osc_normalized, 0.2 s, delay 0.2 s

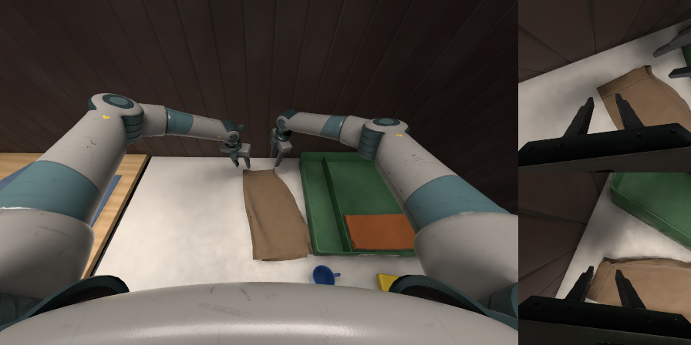R 709 -83 109, 1 13 -99, -94 -33 -5, 52. L 682 83 102, 13 -13 -98, -24 -97 9, 52. Base. Head 0 54. Camera 131 0 814, 58 0 -82, 0 -100 0

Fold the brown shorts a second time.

[-0.006, 0.007, -0.023, 0.010, 0.020, -0.036, 0.19, 0.004, -0.011, -0.024, 0.011, 0.002, -0.194, 0.19, 0.000, 0.000, 0.000, 0.000, 0.000]
